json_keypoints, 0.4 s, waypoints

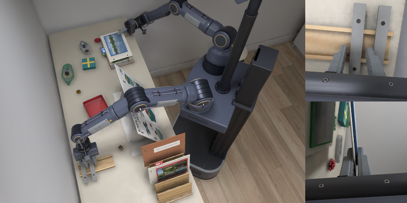R 715 -124 84, 44 90 -6, -16 15 98, 5. L 428 683 35, -22 22 -95, 72 69 0, 34. Base. Camera -51 975 1394, 22 -47 -85, -90 -43 0
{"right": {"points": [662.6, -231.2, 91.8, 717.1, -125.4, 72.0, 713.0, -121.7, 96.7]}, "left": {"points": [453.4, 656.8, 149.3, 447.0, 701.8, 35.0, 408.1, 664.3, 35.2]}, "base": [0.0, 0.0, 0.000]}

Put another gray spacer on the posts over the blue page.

{"right": {"points": [662.6, -231.3, 91.8, 716.6, -125.0, 74.9, 713.4, -122.2, 94.4]}, "left": {"points": [451.8, 657.9, 142.8, 433.4, 691.2, 28.6, 418.9, 677.3, 28.6]}}
